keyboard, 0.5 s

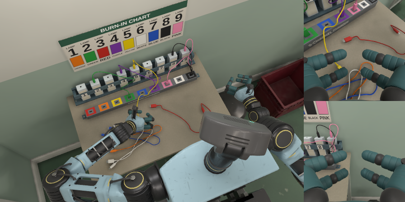R 371 1148 642, -38 9 92, 92 0 38, 22, tips 19 -19 109, 19 19 109, -19 19 109, -19 -19 109. L -46 1212 473, 43 65 63, 89 -20 -41, 23, tips 19 19 109, 19 -19 109, -19 -19 109, -19 19 109. Base. Camera 2125, -1 91 41, 100 1 0

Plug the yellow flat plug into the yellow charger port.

L> a29 f23 s17 k31 q15 j13
